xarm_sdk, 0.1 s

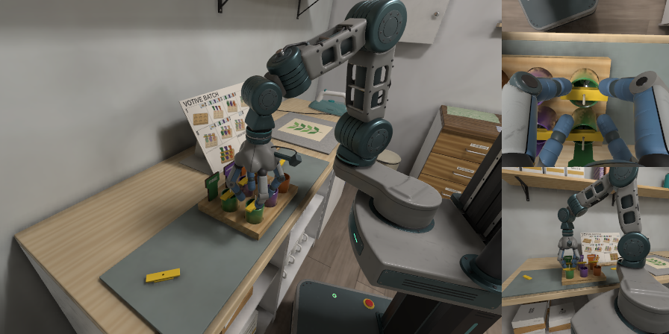R 446 70 125, -1 -1 -100, 89 45 -1, 53, tips 0 -36 158, 36 0 157, 0 36 157, -36 0 157. Camera 357 580 520, 17 -84 -52, -97 -23 5
arm.set_servo_cartesian([445.6, 69.9, 125.4, -179.5, 0.2, 116.9])
arm.set_gripper_position(281)
arm.move_thumb(0.0, -36.3, 157.7)
arm.move_index(36.0, 0.0, 157.1)
arm.move_middle(0.0, 35.7, 157.4)
arm.move_ring(-35.9, 0.0, 157.4)

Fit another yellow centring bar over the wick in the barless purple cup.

arm.set_servo_cartesian([463.7, 94.9, 149.3, -179.6, 0.2, 113.3])
arm.set_gripper_position(288)
arm.move_thumb(0.0, -36.6, 157.4)
arm.move_index(36.8, 0.0, 157.1)
arm.move_middle(0.0, 36.5, 157.3)
arm.move_ring(-36.6, 0.0, 157.3)
